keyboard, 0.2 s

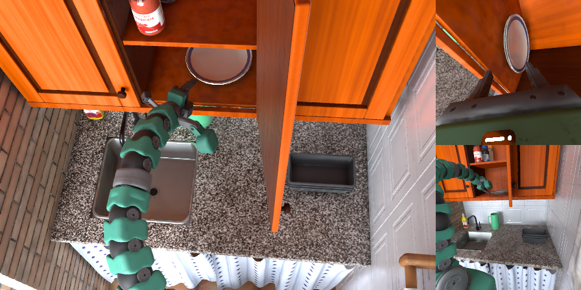R -170 1285 800, 36 51 78, 24 -86 45, 70. Camera 1844, -6 90 44, 100 7 0

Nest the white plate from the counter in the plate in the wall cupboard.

> a15 r12 s30
